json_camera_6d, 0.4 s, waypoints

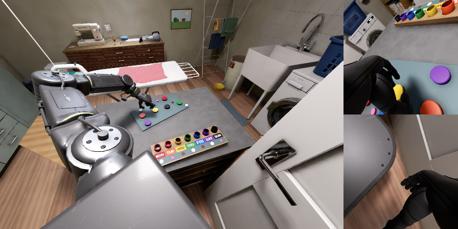R 168 894 543, -31 88 37, 67 -8 74, 81, tips 13 -10 103, 18 89 104, 3 90 105, -11 90 102, -24 88 86. L -156 -37 729, 0 69 73, -100 -2 2, 18, tips 13 -18 91, 14 -62 91, 5 -37 63, -8 -34 56, -18 -33 50. Base. Head 48 47. Camera 1362, 0 -68 -73
{"right": {"position": [0.168, 0.894, 0.543], "rotation": [-0.680, -0.474, 0.559, 0.666, -0.082, 0.741], "gripper": 0.081, "thumb": [0.013, -0.010, 0.103], "index": [0.018, 0.089, 0.104], "middle": [0.003, 0.090, 0.105], "ring": [-0.011, 0.090, 0.102], "little": [-0.024, 0.088, 0.086]}, "left": {"position": [-0.156, -0.037, 0.729], "rotation": [-0.029, 0.725, -0.688, -1.000, -0.021, 0.020], "gripper": 0.018, "thumb": [0.013, -0.018, 0.091], "index": [0.014, -0.062, 0.091], "middle": [0.005, -0.037, 0.063], "ring": [-0.008, -0.034, 0.056], "little": [-0.018, -0.033, 0.050]}, "base": [0.000, 0.000, 0.000], "head": [0.840, 0.817]}

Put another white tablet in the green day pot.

{"right": {"position": [0.168, 0.894, 0.543], "rotation": [-0.680, -0.474, 0.559, 0.666, -0.082, 0.741], "gripper": 0.081, "thumb": [0.013, -0.010, 0.103], "index": [0.018, 0.089, 0.104], "middle": [0.003, 0.090, 0.105], "ring": [-0.011, 0.090, 0.102], "little": [-0.024, 0.088, 0.086]}, "left": {"position": [-0.214, -0.056, 0.781], "rotation": [0.135, 0.725, -0.676, -0.991, 0.095, -0.096], "gripper": 0.018, "thumb": [0.013, -0.018, 0.091], "index": [0.014, -0.061, 0.091], "middle": [0.005, -0.037, 0.063], "ring": [-0.008, -0.033, 0.055], "little": [-0.018, -0.033, 0.050]}, "base": [0.000, 0.000, 0.000], "head": [0.839, 0.817]}
